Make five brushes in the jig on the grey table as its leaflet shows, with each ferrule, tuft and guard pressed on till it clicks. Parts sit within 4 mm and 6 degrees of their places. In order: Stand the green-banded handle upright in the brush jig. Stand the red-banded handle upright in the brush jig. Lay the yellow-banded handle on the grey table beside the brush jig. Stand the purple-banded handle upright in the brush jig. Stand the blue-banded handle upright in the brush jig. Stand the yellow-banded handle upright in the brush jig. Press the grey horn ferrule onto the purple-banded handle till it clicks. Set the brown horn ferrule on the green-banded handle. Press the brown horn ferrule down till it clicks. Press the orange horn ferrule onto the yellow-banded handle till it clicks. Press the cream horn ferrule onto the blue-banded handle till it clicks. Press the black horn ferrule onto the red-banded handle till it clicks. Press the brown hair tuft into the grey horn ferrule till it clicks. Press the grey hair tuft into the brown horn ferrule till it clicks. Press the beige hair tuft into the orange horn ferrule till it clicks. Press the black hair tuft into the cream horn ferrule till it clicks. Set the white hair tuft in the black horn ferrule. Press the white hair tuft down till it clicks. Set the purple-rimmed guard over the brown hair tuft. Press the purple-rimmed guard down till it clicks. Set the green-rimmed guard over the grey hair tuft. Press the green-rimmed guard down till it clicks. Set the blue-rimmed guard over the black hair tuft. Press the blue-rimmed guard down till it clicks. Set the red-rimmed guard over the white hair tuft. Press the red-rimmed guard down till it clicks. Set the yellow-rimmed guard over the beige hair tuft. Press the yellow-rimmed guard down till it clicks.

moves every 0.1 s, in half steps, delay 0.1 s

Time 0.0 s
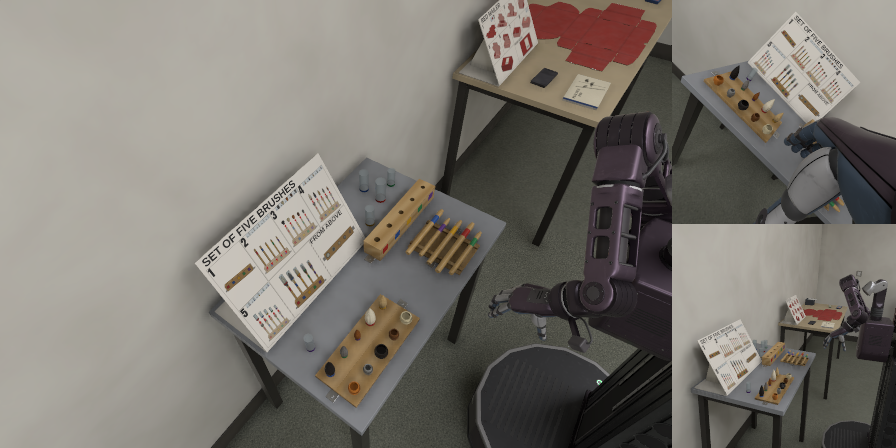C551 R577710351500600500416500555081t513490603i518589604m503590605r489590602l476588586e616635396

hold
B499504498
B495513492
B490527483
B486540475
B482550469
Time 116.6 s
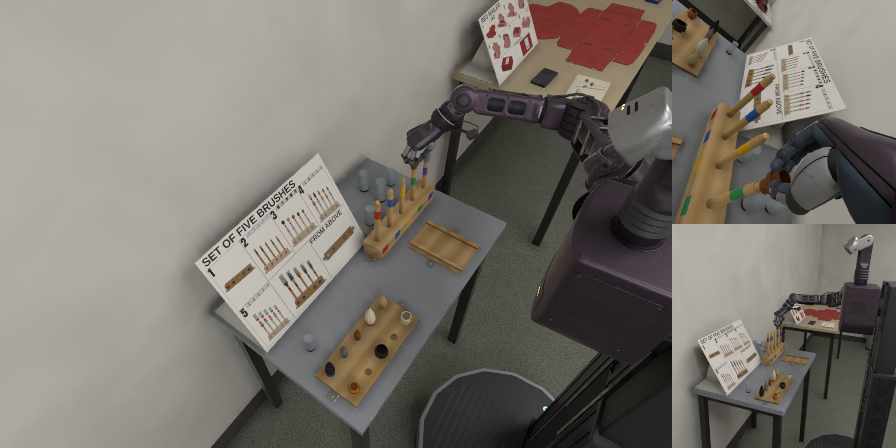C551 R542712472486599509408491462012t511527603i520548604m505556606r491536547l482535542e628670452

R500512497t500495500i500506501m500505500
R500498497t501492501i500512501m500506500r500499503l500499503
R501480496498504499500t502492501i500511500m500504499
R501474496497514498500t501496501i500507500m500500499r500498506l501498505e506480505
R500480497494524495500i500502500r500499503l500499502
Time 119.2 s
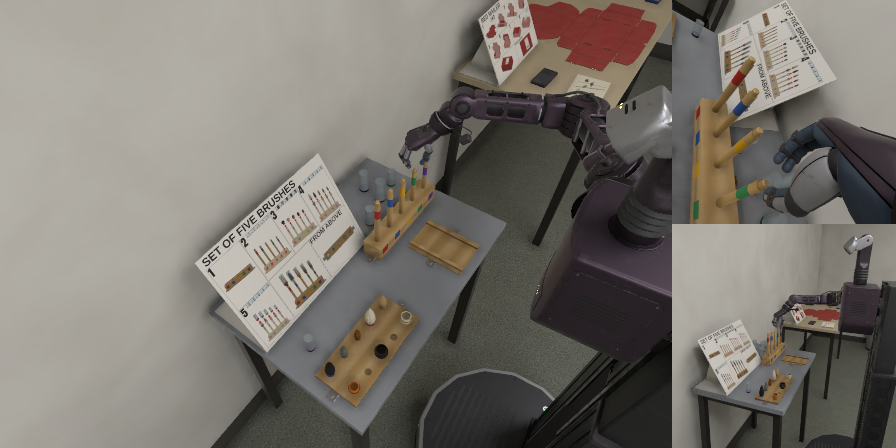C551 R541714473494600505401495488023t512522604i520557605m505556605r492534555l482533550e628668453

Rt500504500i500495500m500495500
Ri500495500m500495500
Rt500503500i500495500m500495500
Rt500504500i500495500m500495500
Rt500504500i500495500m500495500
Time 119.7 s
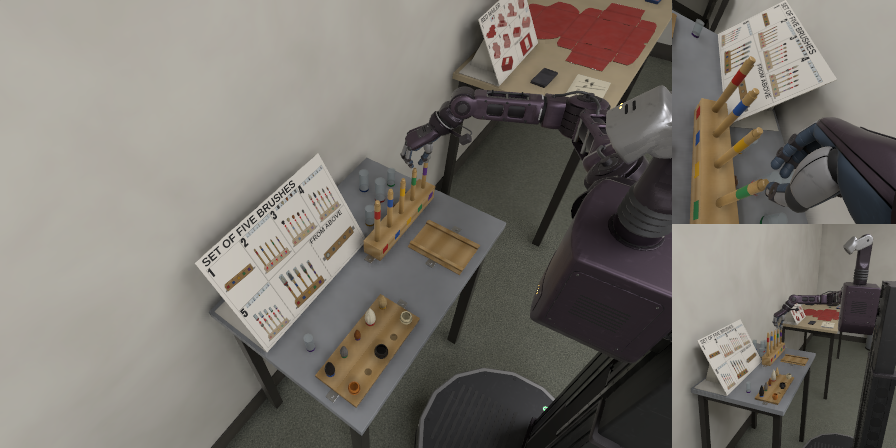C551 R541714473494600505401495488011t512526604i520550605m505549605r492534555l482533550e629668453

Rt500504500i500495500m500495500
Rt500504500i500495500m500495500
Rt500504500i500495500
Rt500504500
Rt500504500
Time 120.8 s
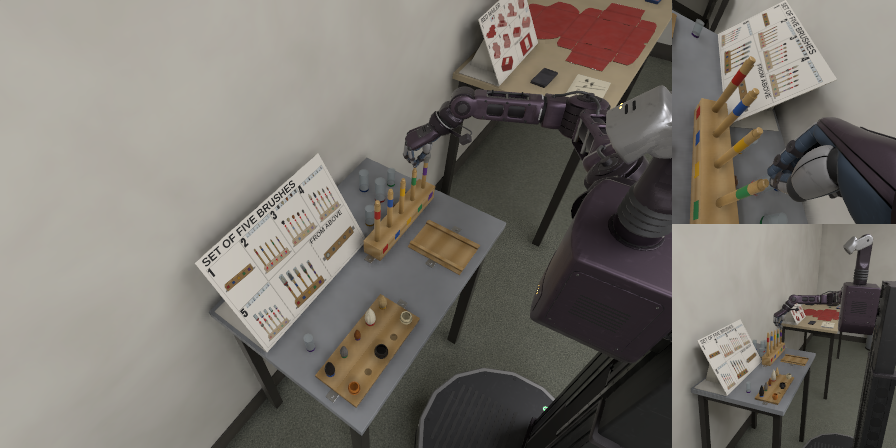C551 R541714473494600505401495488000t512535604i519542605m506541605r492534553l483533548e629668453

Ri500498499r500500498
Rr500500498l500501499
Rl500501499
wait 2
R500496497
R500486497e500486500
R500470497e500470500
R500456497e500456500
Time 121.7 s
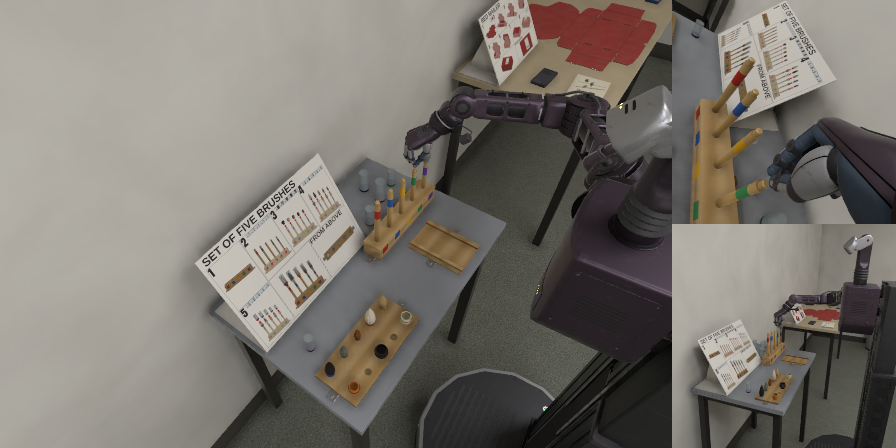C551 R541713473494600505401495488000t513534604i520541605m506541605r492534551l482534546e629665453

R500452497e500452500
R500454497e500452500
R500468497e500466500
hold
hold
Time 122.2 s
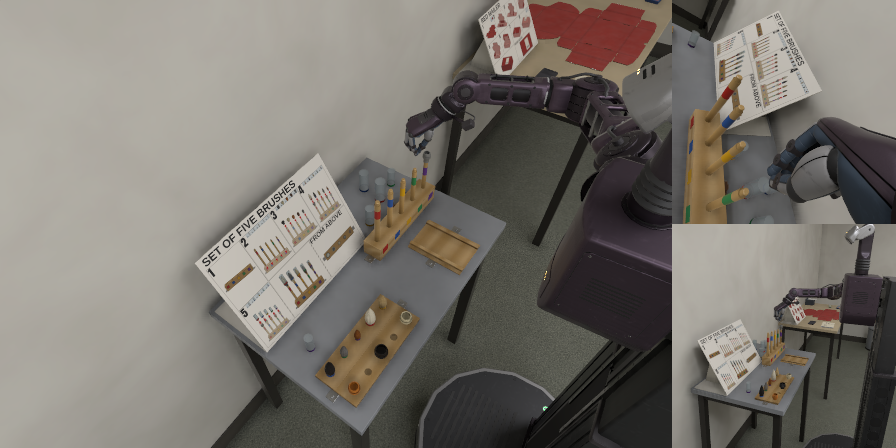C551 R541703473494600505401495488000t513534604i520541605m506541605r492534551l482534546e629656453

hold
hold
R500496497
B505499500
B515495500
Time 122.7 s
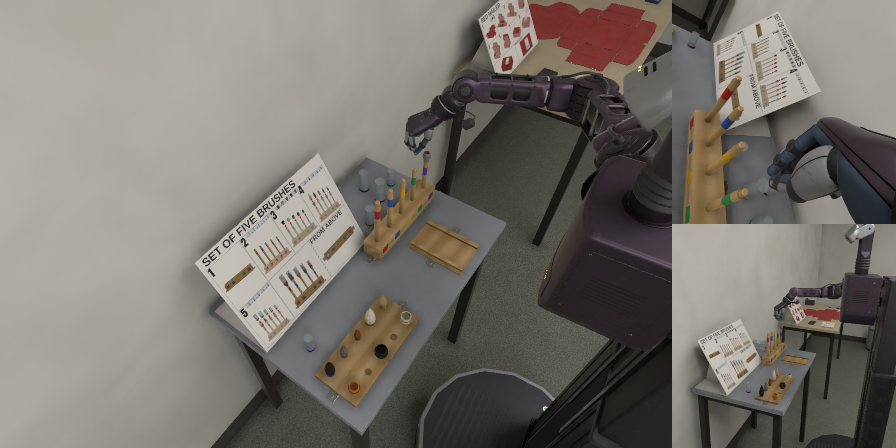C551 R541702473494600505401495488000t513534604i520541605m506541605r492534551l482534546e628656453

B530490499
B543486499
B553484499
B558482499
B560481499
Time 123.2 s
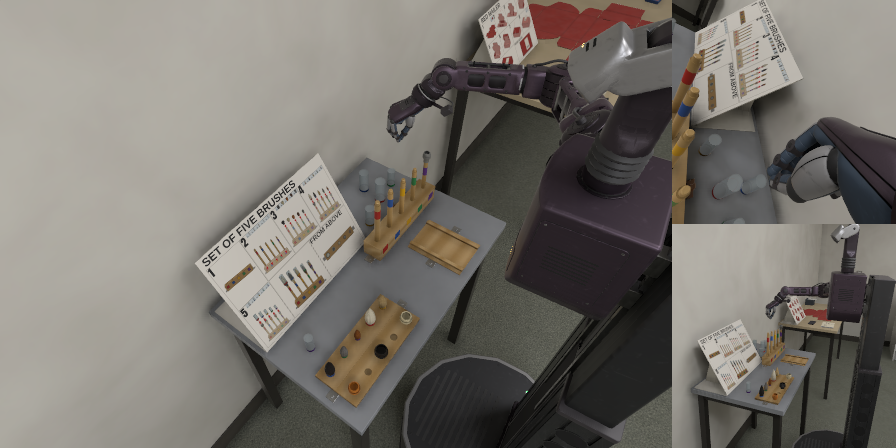C551 R529703489494600505401495488000t513534604i520541605m506541605r492534551l482534546e618656466

B558481499
B553483499
B543486499
B530490499
B515495500
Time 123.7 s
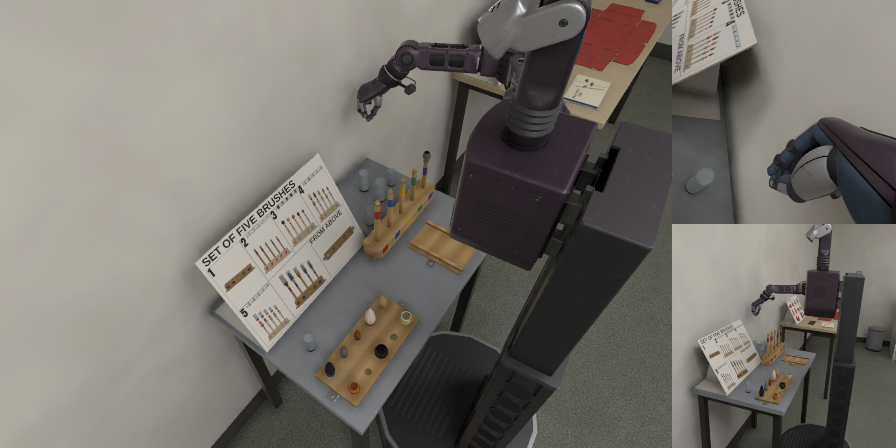C551 R510703513495600505401495488000t513534604i520541605m506541605r492534551l482534546e598656491

hold
hold
hold
hold
hold
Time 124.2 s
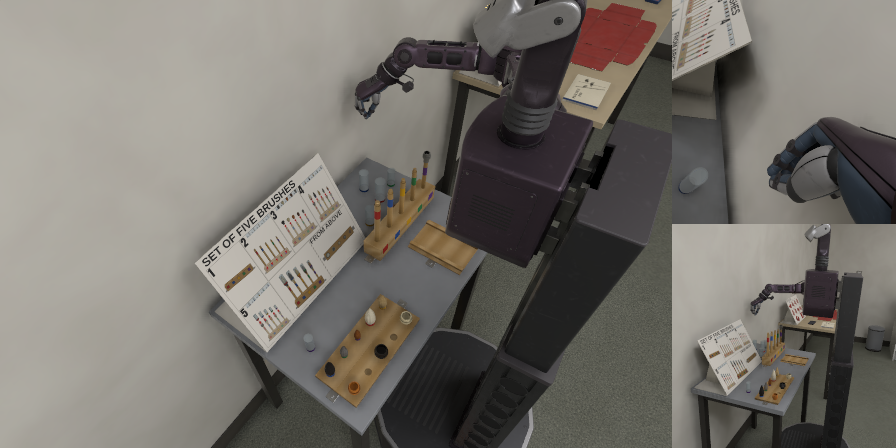C551 R510702512494600505401495488000t513534604i520541605m506541605r492534551l482534546e597656492

hold
hold
R501498496
R503502490500502500500t500501499i500501500m500501499l501500501
R507508480498504499500t500491501i501510502m500511501r500500502l501499502
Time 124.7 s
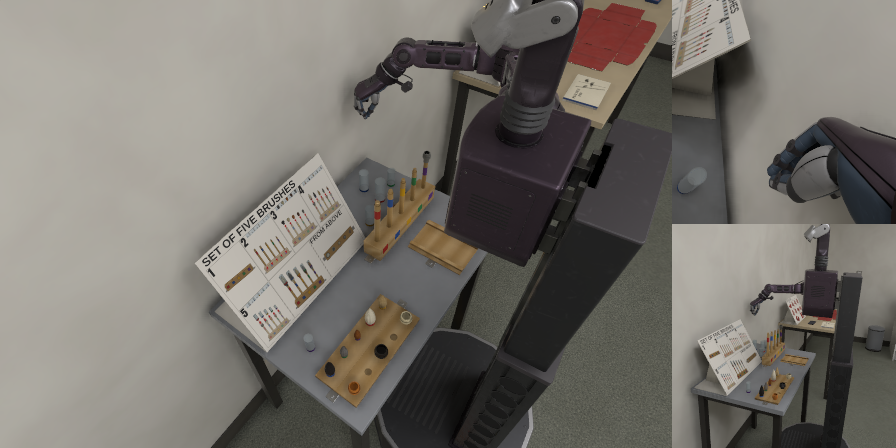C551 R510703512494600505401495488000t513534604i520541605m506541605r492534551l482534546e597656492

R511528468498508499500t500481501i501519501m501521500r500499503l501499503
R514552458497512498500t500479501i500521500m500523500
R518574446497516498500t500485500i499516499r500500502
R520584440497516498500r500500502l500500501
R522590434497516498500m499502500l500500501
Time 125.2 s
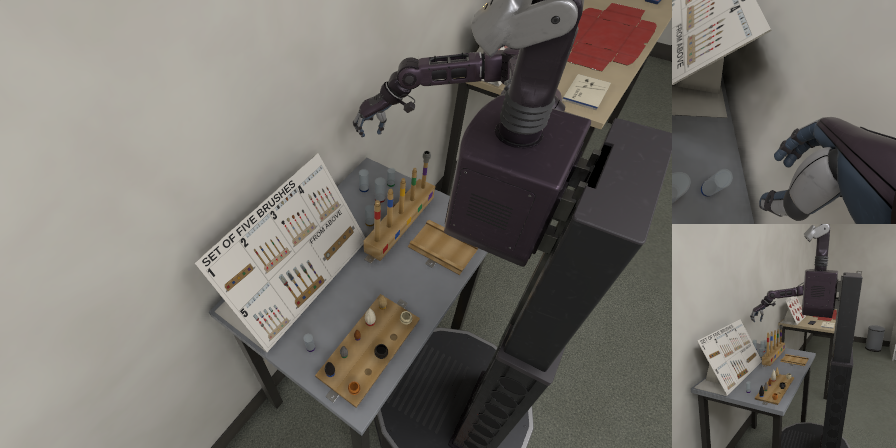C551 R514717502497600503400497499039t512514605i520564605m506566605r492534555l482533549e602659490

R522590434495518496500
R522582439495516496500
R517572450497514498500
R511556466500510497500
R505542479500508497500
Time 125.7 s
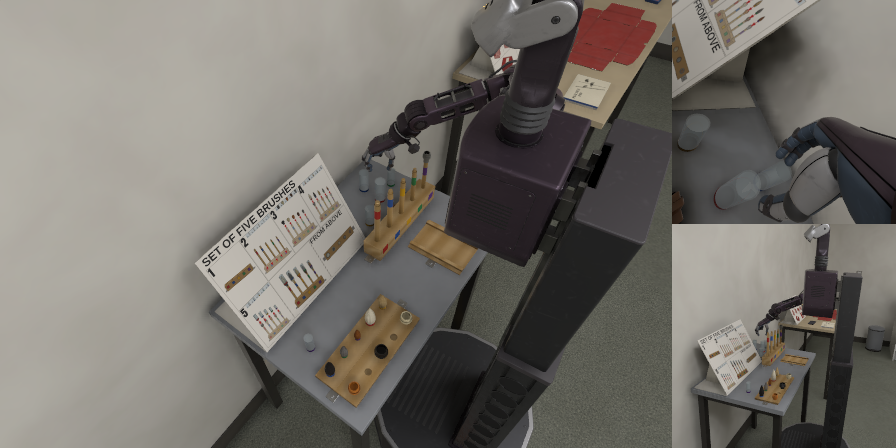C551 R519735489499600500401499511041t512513605i520565605m505566605r492534556l482533550e604666486

R503522492
R500508497500502500500
hold
hold
hold
R498518499
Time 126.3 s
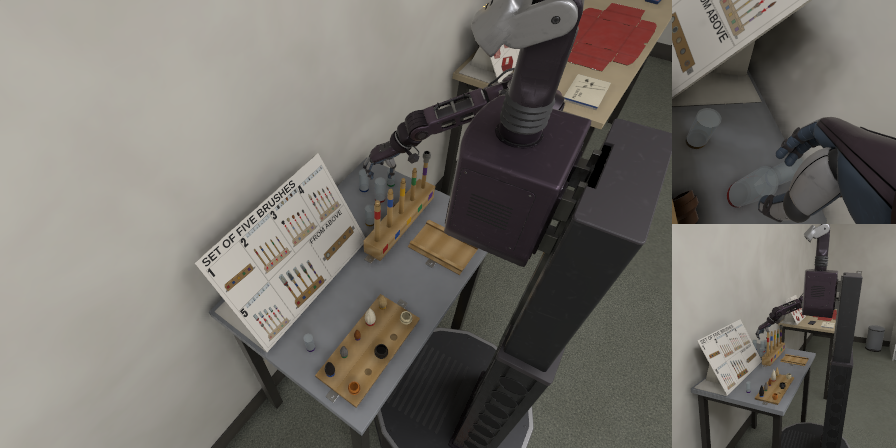C551 R519739487500600500401500514041t512513605i520565605m505566605r492534556l482533550e604670484

R496538499
R496542499
R498532499
R498518499
hold
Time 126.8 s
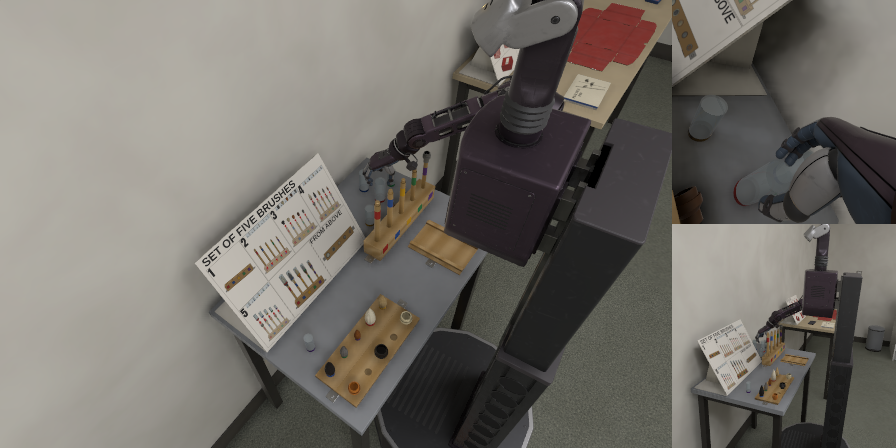C551 R519747488500600500401500514041t512513605i520565605m505566605r492534556l482533550e602674482

hold
Rt500506500i500495500m500495500
hold
R500500497t500506500i500495500m500495500
Rt500505500i500495500m500495500
Rt500505500i500495500m500495500
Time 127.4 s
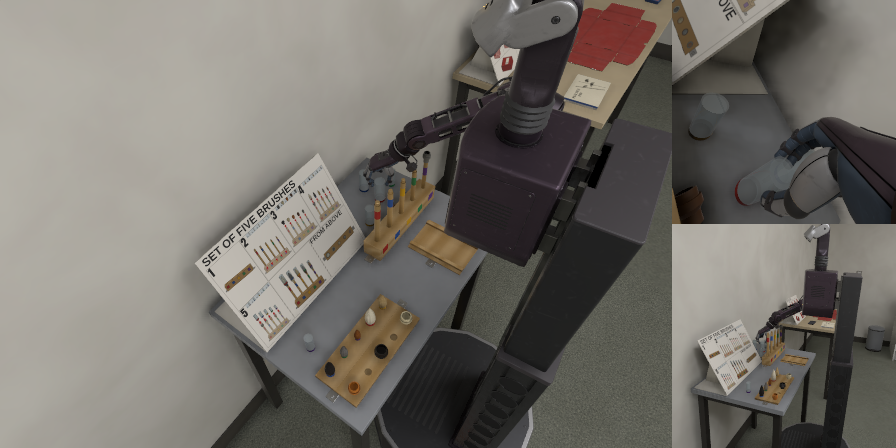C551 R519747488500600500401500514031t513518605i520561605m505561605r492534556l482533550e602675482

Rt500500499i500500499m500495500
Rt500504499i500498499m500499499
Rt501509498i499496499m500498499r500500499l500500499
Rt501515497i499494499m500496498r500500497l500500498
Rt501515497i499493499m500494498
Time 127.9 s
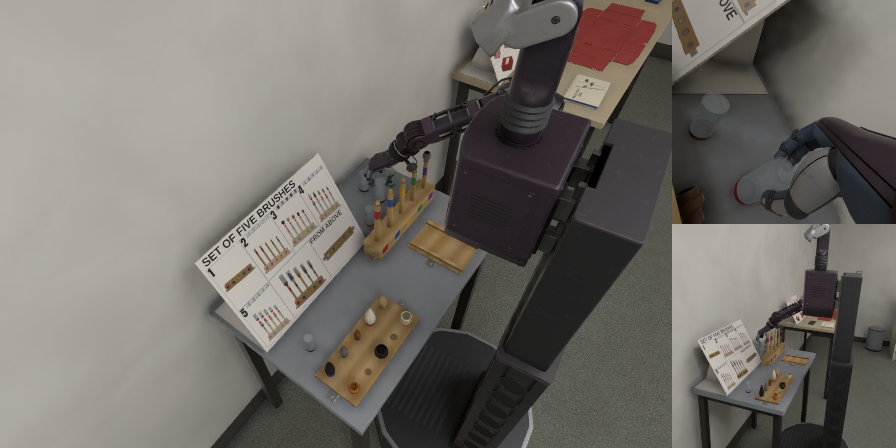C551 R519747488500600500401500514028t513519604i520559605m505559605r492534555l482533549e602675482

R500498500l501500498
R498488499500498500500t501513497r500500498l501501498
R497476498500496500500r500500498
R488472493500486500500r500500498l500500498
R475476487500478500500
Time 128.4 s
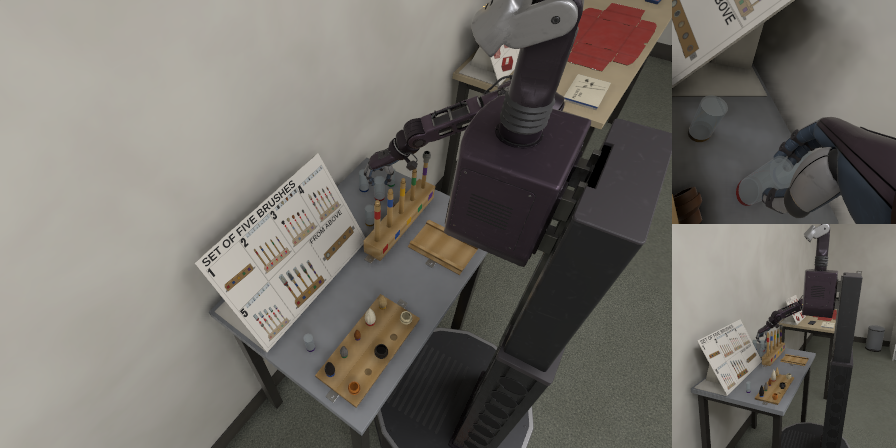C551 R518744488500600500401500512027t513520604i520559605m505559605r492534552l483534546e602672484

R459484482500470500500r500500498l500500498
R449492477500464500500
R445498477500460500500
R447502478500462500500r500501498l500501499
R453508480500466500500
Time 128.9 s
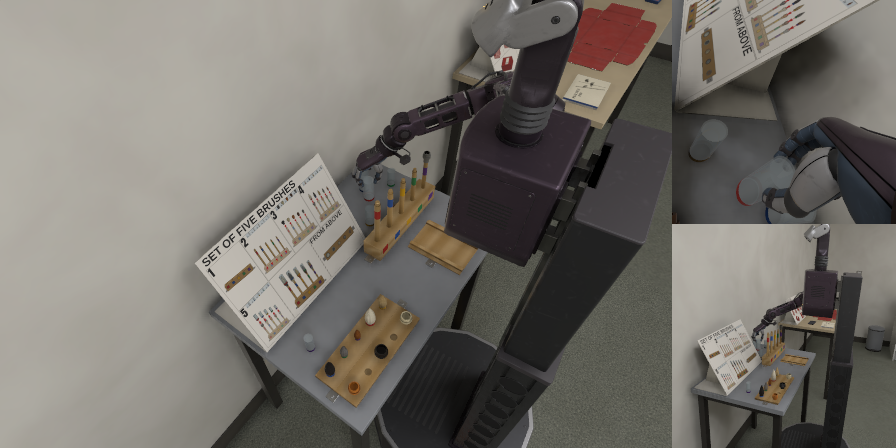C551 R509742484500600500401500486027t513520604i520559605m505559605r492533549l482533544e593673485

R461512481500470500500
R477516488500478500500
R488514493500484500500
R497510498r499501499l500501499
hold
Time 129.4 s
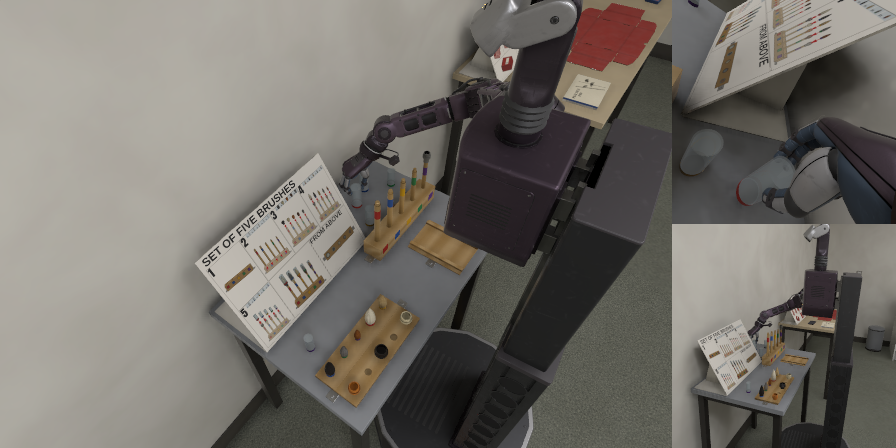C551 R501745480500600500407500464027t513520604i520559605m505559605r492534548l482534544e582676484

hold
hold
R501502498
R500506500499500502500
R500508500497500500500
R502506501497500500500t500509498i499494499m500495499r500501500
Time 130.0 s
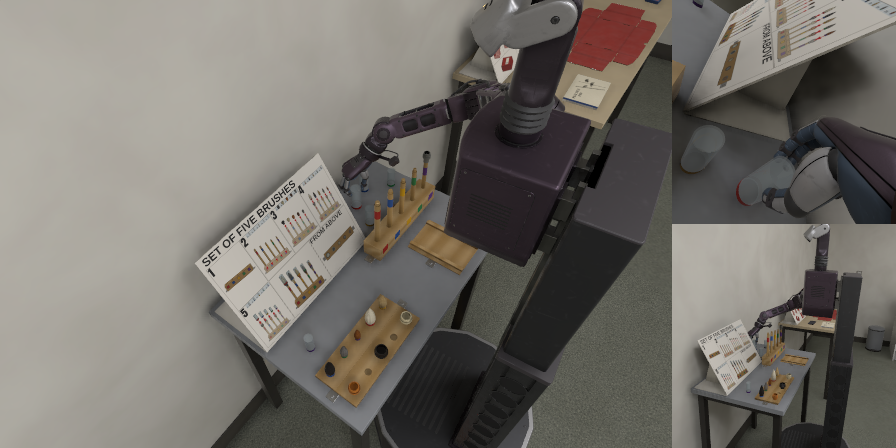C551 R500747481499600499407499463027t513520604i520559605m505559605r491535547l482535543e582677484

R501504498497500500500t500503500i500498500m500498500
R501502498t500499500i500501500m500501500r500499500
Rt500497500i500503500m500503500r500499500
R500498500t500501500i500501500m500501500
R500486500t500499500i500502500m500502500
R500470500500498500500t500493500i500506500m500507500r500500501l500500501
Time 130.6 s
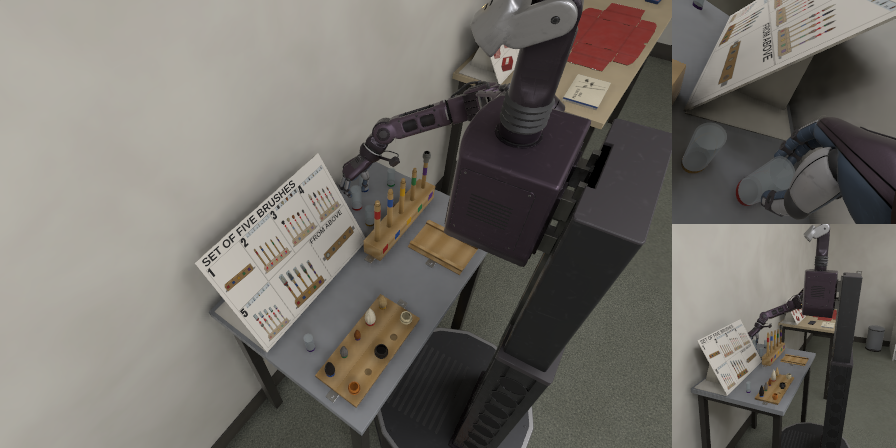C551 R501747481499600497407498463031t512517605i520562605m505561605r491535547l482535543e582678484

R508458499495492496500t500493500r500500503l501497503
R518456499492486491500r500499503l500499503
R538468499487480488500r500499506l501498505
R555484496484476485500
R566504494482472484500
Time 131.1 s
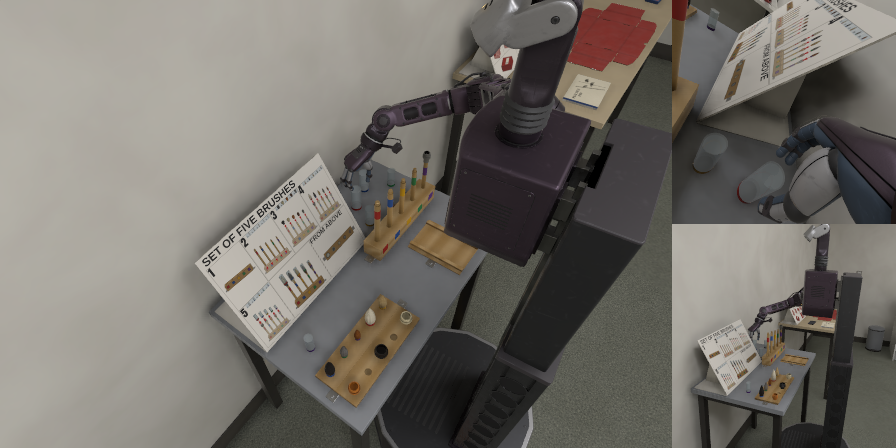C551 R506739481506599491411501454044t512511605i520567605m505568605r492534552l482533547e585672487

R566518494480470483500r500500502
R562534491480470483500l500500501
R553542489482472484500l500500501
R541546488484476485500r500500501l500500501
R528546489487478488500
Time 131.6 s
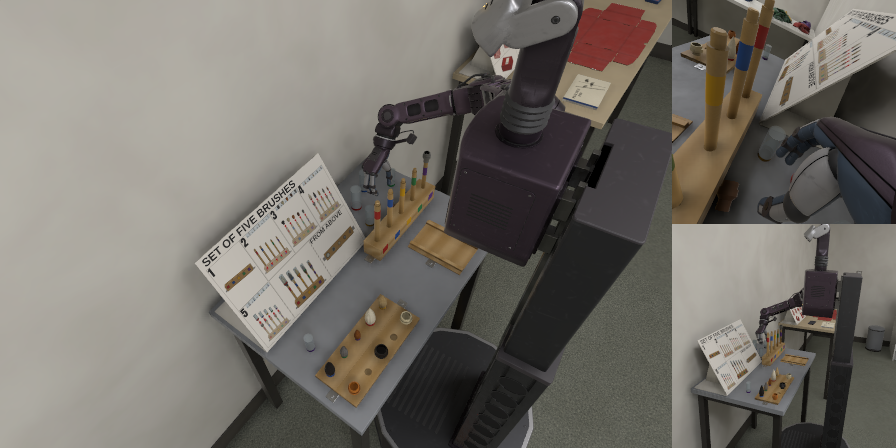C551 R521744479521596480424503435044t512511605i520567605m505568605r492534555l482533549e584675485

R517536490490484490500
R509526492493488492500
R505512494
R502504497
hold
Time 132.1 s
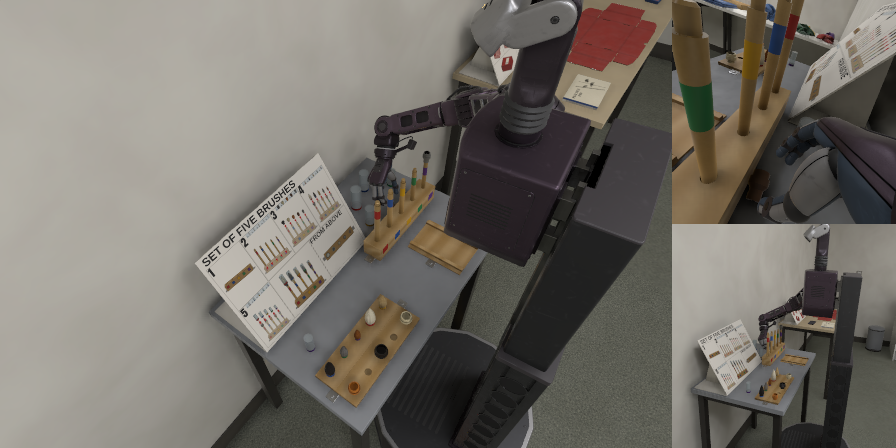C551 R526752477531592475434502425044t512511605i520567605m505568605r492534555l482533550e576680482

hold
hold
R502510494
R507522490e495506496
R511532488499500502500
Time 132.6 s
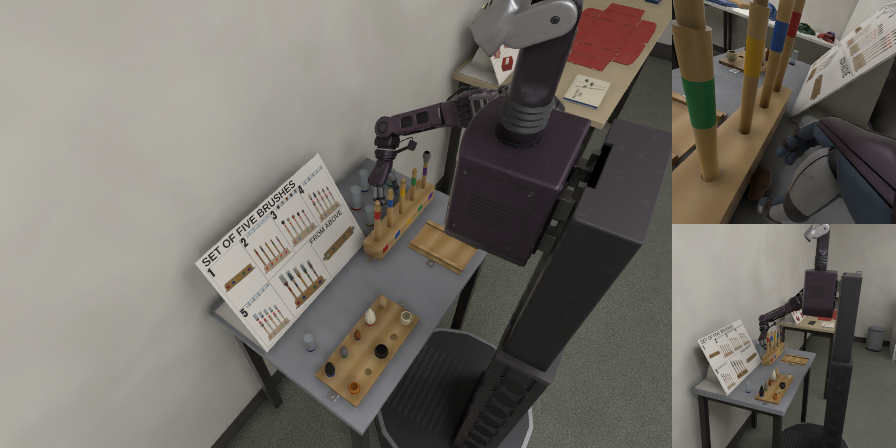C551 R526755477531592475434502425044t512511605i520567605m505568605r492534555l482533550e576680481

R510532490
R509526492
R506518492
R504510495
hold
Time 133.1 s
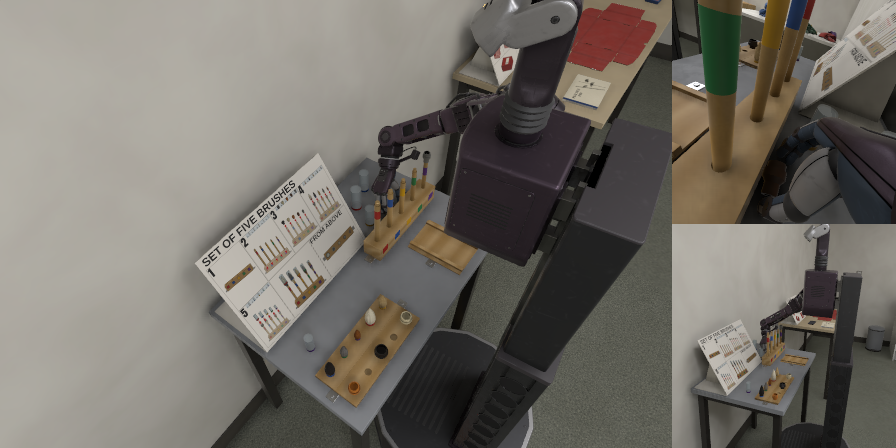C551 R528761475530592475434501425044t512511605i520567605m505568605r492534555l482533550e575683479

hold
R500498497t500505500i500495500m500495500
hold
R501500498t500505500i500495500m500495500
Rt500505500i500494500m500495500
Rt500505500i500494500m500495500
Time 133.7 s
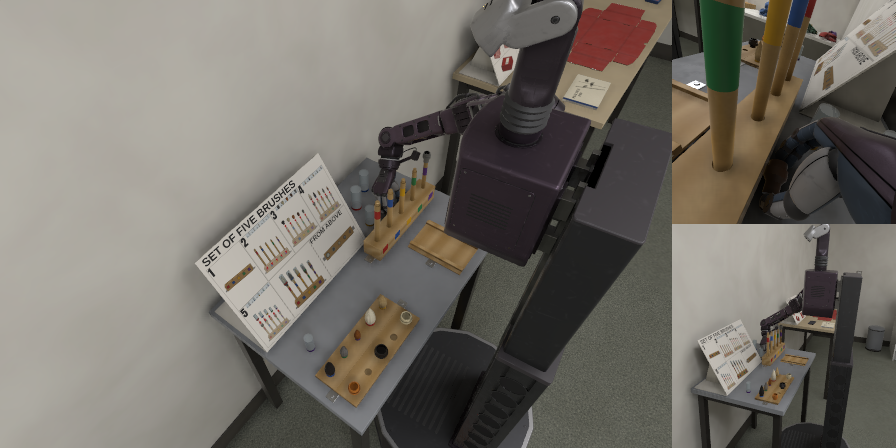C551 R528761475530592475434501425035t512515605i520562605m505563605r492534555l482533550e575683479

Rt500505500i500494500m500495500
Rt500499500i500494500m500500499
Ri500494500
Ri500494500
Ri500494500
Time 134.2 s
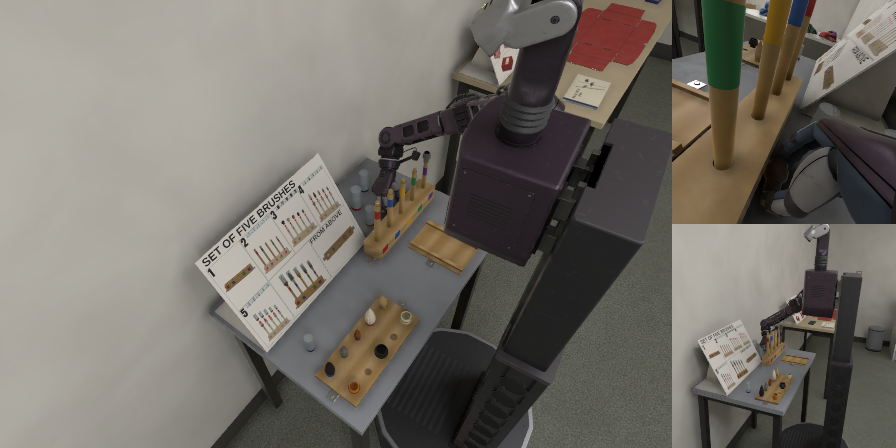C551 R528761475530592475434501425029t512516605i520554606m505561605r492534555l482533550e575683479

Rt501505499i500498499
Rt501511498i499497498m500497499r500500499l500500499
R500498497t501513497r500500497l501500498
R500494497t501511498i499495498
R498488499i499493498m500497499l501501498
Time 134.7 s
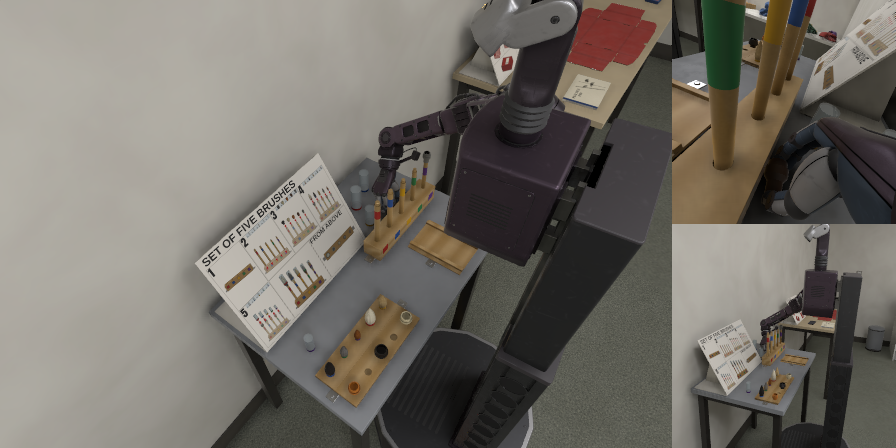C551 R528761475530592475434501425024t512520604i520553605m505559604r492534554l482533549e575683479

R497482500t502508499i499492498m500496500r500500498l501500498
R497478500r500500498
R497478500t502509499i498492498r500500498l500500498
R497482500t502510498r500500498l500500498
R497488500t502511498r500500498
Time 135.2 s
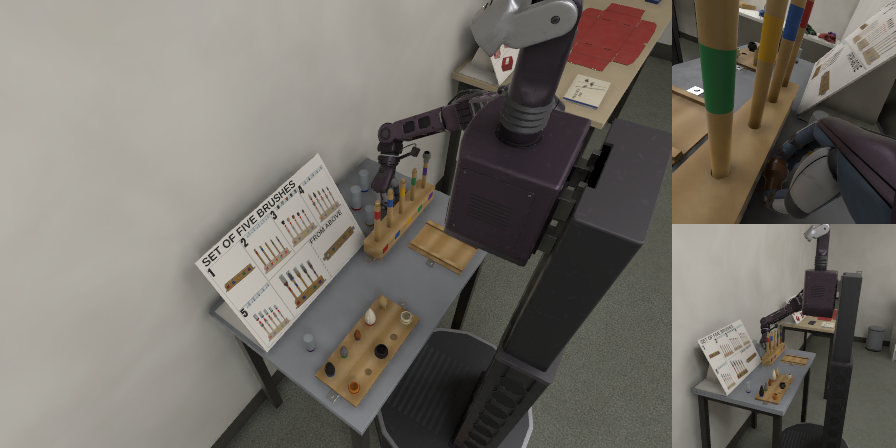C551 R528756475530592475434501425023t512520604i520552605m505558605r492533551l483533546e577681481

Rm500497499r500500498l500501498
Rr500501498
Ri499491497
Rt502511498l500501499
R498494499t502512497r500501499
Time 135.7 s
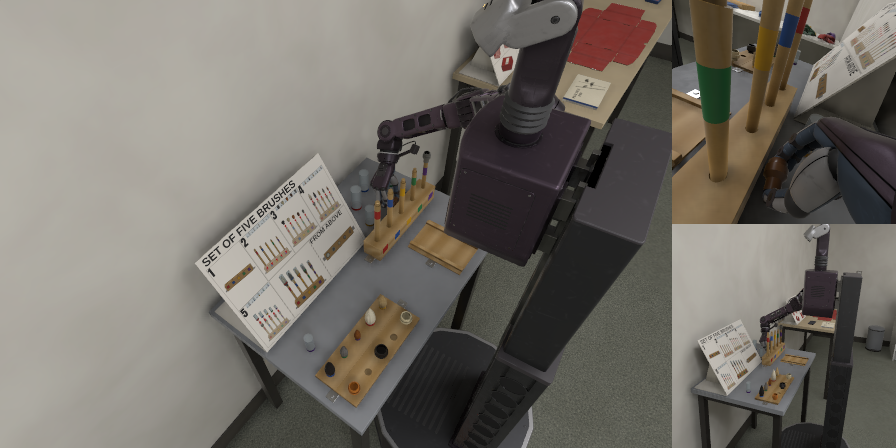C551 R527755476530592475434501425023t512520604i520552606m505558605r492534548l482534544e577680481

R497482500
R495464504499502502500m500497499
R493450502502508504500t502509498i498492497r499501499
R492440501504516508500t502508498m500498499
R491432496506526512500
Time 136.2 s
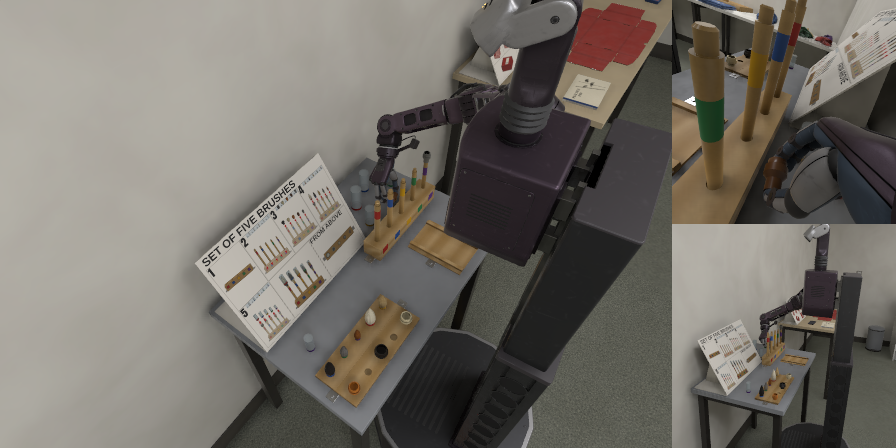C551 R526748476528593475431501427022t512520604i520553605m505558604r492535547l482535543e583676484

R490428493505532514500t502510498r500501500e569452521
R488426489506534515500t502511498i499491497m500497499
R488426486505536516500t502513497
R486426485507536518500i499490497m500496499
R486428485505534516500t502513497
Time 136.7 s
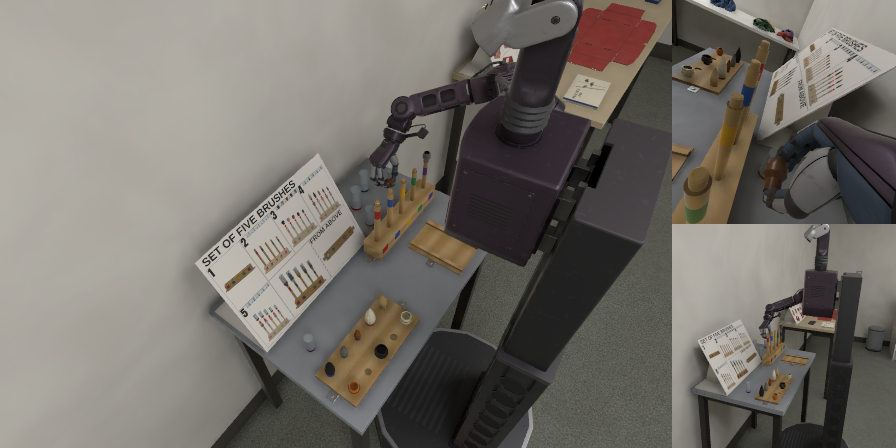C551 R523730475509596475414494449022t512520604i520552605m505557604r491536547l482535543e599664489

R486428485506534515500t502514497i498489497m500496499
R486428485506534515500t502508499i498491497m500499500
R485428484508534516500i498490497
R486428482507534518500
R484430481505534516500t502509498
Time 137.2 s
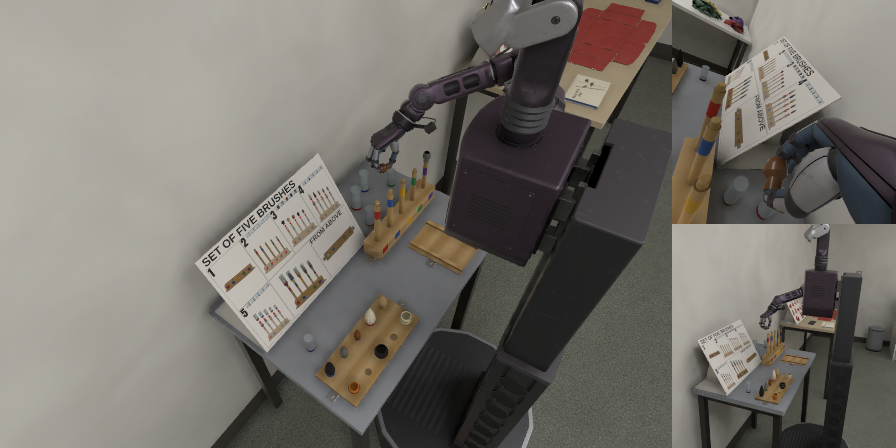C551 R519712472489598482404484476021t512520604i521552606m505556604r491536547l482535543e609652489

R484436481505532514500
R483444482505530514500t502511498
R485462486504524511500t503512498i498490497
R488484489502516507500t503510498
R493498492501510506500t503509498
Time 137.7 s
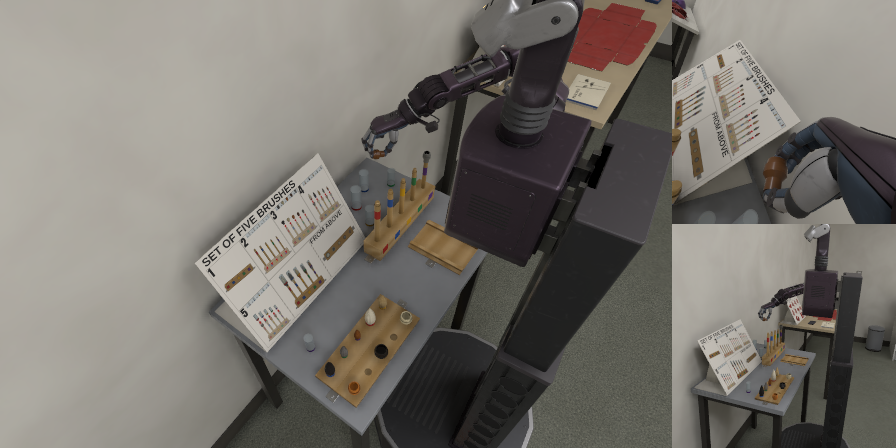C551 R515699468475596490403474497021t512521604i521552606m505556604r491536547l482535543e612648489

hold
Rt502509498
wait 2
R498500499
hold
R498502499
hold
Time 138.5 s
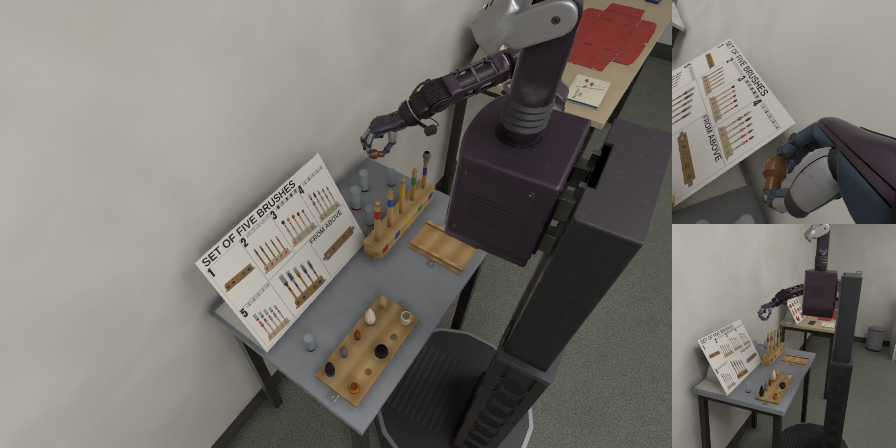C551 R515699468472596491404472501021t512520604i521552606m505556604r491536547l482535543e612649489

hold
hold
B497501500
B488505500
B476510500
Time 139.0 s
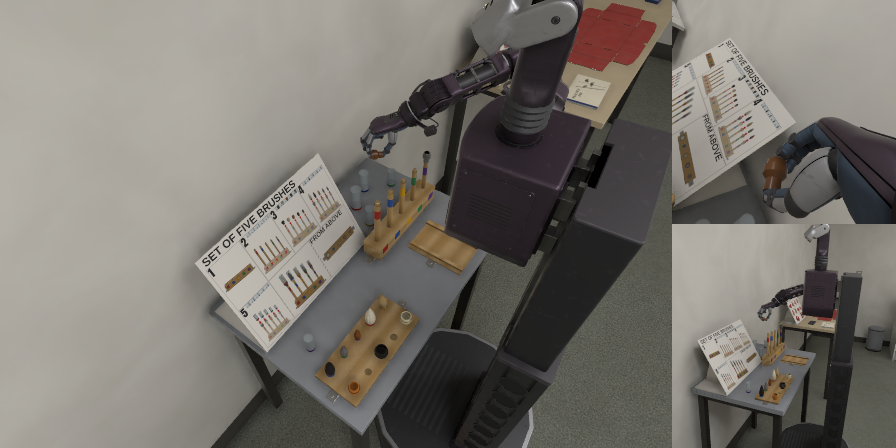C551 R515699468472596491404472501021t512520604i521552606m505556604r491536547l482535543e612649488

B463515500
R506494489 B452519500
B444522500
B440524500
B439525501
